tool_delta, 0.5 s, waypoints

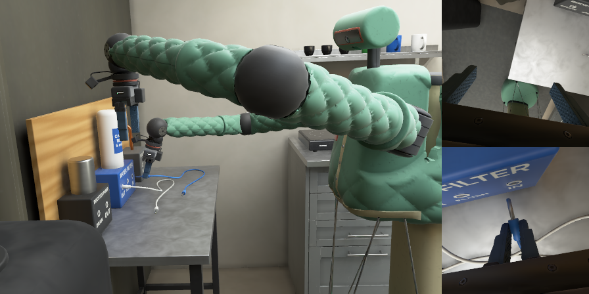R -334 441 1560, -30 95 0, 2 0 100, 14. L -246 161 990, 0 100 0, 2 0 100, 110. Base. Camera 523, -1 21 98, 100 4 0

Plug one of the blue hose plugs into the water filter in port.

R507508503500500500486 L500500500 B500500500
